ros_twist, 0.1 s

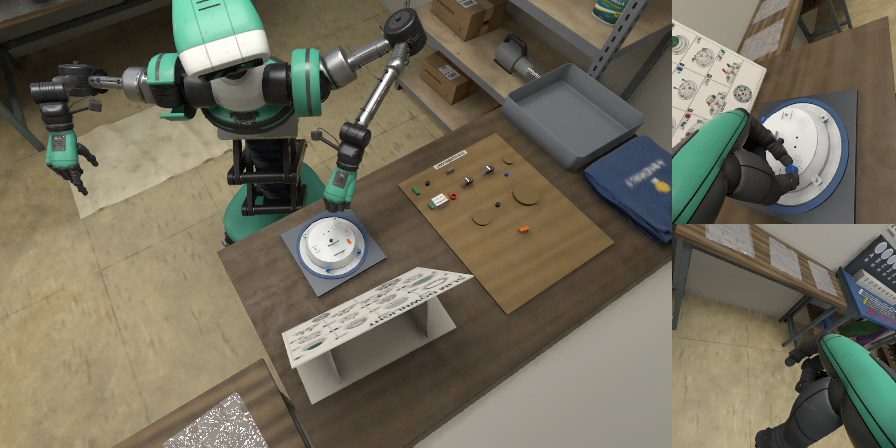R 398 -382 1014, 0 0 -100, 100 1 0, 55, tips 15 -1 125, 15 94 125, 6 43 74, -10 40 66, -22 39 60. L 442 274 906, -1 -1 -100, -91 42 1, 1, tips 15 -36 125, 16 -58 126, 7 -45 64, -10 -42 57, -22 -41 53. Base. Camera 1056 301 1870, -50 -2 -87, 1 100 -3

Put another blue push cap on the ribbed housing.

right_twist: {linear: {x: 0.000, y: 0.000, z: 0.000}, angular: {x: 0.00, y: 0.00, z: 0.00}}
right_gripper: {position: 0.054}
right_thumb: {thumb_x: 0.000, thumb_y: 0.000, thumb_z: 0.000}
right_index: {index_x: 0.000, index_y: 0.000, index_z: 0.000}
right_middle: {middle_x: 0.000, middle_y: 0.000, middle_z: 0.000}
right_ring: {ring_x: 0.000, ring_y: 0.000, ring_z: 0.000}
right_little: {little_x: 0.000, little_y: 0.000, little_z: 0.000}
left_twist: {linear: {x: 0.108, y: -0.191, z: -0.016}, angular: {x: 0.04, y: -0.01, z: -0.14}}
left_gripper: {position: 0.000}
left_thumb: {thumb_x: 0.000, thumb_y: 0.000, thumb_z: 0.000}
left_index: {index_x: 0.000, index_y: 0.000, index_z: 0.000}
left_middle: {middle_x: 0.000, middle_y: 0.000, middle_z: 0.000}
left_ring: {ring_x: 0.000, ring_y: 0.000, ring_z: 0.000}
left_little: {little_x: 0.000, little_y: 0.000, little_z: 0.000}
cmd_vel: {linear: {x: 0.000, y: 0.000}, angular: {z: 0.00}}
